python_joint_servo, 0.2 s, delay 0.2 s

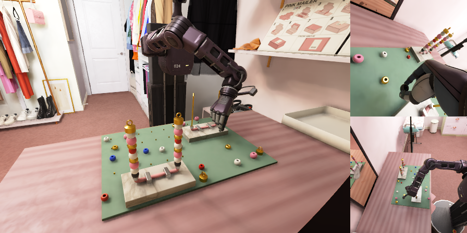R joints 103 0 -133 77 88 -78 137, 556 -43 77, 0 0 -100, 46 -89 0, 7, tips 13 24 105, 13 50 106, 6 37 55, -8 34 50, -18 34 45. Torso joints 658. Base. Camera 992 -435 370, -83 38 -41, 41 91 1
arm.servo_j([1.803, 0.001, -2.329, 1.339, 1.533, -1.366, 2.399])
arm.gripper.move(0.007)
arm.move_thumb(0.013, 0.024, 0.105)
arm.move_index(0.013, 0.050, 0.106)
arm.move_middle(0.006, 0.037, 0.055)
arm.move_ring(-0.008, 0.034, 0.050)
arm.move_little(-0.018, 0.034, 0.045)
torso.move(0.658)
base.move(0.000, 0.000, 0.000)

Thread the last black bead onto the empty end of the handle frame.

arm.servo_j([1.946, 0.126, -2.306, 1.574, 1.406, -1.264, 2.222])
arm.gripper.move(0.000)
arm.move_thumb(0.014, 0.035, 0.102)
arm.move_index(0.015, 0.039, 0.103)
arm.move_middle(0.006, 0.038, 0.053)
arm.move_ring(-0.008, 0.035, 0.047)
arm.move_little(-0.018, 0.035, 0.043)
torso.move(0.661)
